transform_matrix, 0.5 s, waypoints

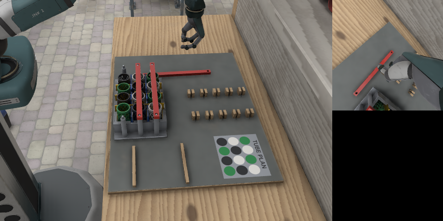R 687 94 169, -60 9 -80, 79 -12 -60, 0, tips 47 56 113, 19 29 91, 5 48 120. Base. Camera 350 -868 843, 20 67 -71, 96 -26 2
matrix: 0.153 0.789 -0.595 0.687 0.988 -0.122 0.092 0.094 0.000 -0.602 -0.798 0.169; gripper: 0.000; thumb: 0.047 0.056 0.113; index: 0.019 0.029 0.091; middle: 0.005 0.048 0.120
base: 0.000 0.000 0.000

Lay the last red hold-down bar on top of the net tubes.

matrix: 0.153 0.789 -0.595 0.688 0.988 -0.122 0.092 0.094 0.000 -0.602 -0.798 0.169; thumb: 0.047 0.056 0.114; index: 0.020 0.033 0.075
base: -0.023 0.000 0.000
